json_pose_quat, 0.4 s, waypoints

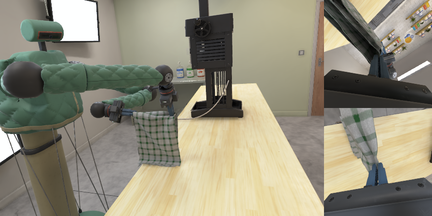R 848 -135 1199, 2 37 -93, 4 93 37, 4. L 648 -129 1201, 99 -4 -9, 10 58 81, 3. Camera 1092 -1110 1499, -28 93 -26, 96 26 -10
{"right": {"position": [0.848, -0.135, 1.199], "rotation": [0.007, 0.021, 0.982, 0.186], "gripper": 0.004}, "left": {"position": [0.648, -0.129, 1.201], "rotation": [0.606, 0.352, 0.651, 0.293], "gripper": 0.003}}

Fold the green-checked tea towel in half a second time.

{"right": {"position": [0.845, -0.194, 1.243], "rotation": [0.008, 0.018, 0.962, 0.274], "gripper": 0.000}, "left": {"position": [0.644, -0.185, 1.247], "rotation": [0.607, 0.352, 0.650, 0.293], "gripper": 0.000}}
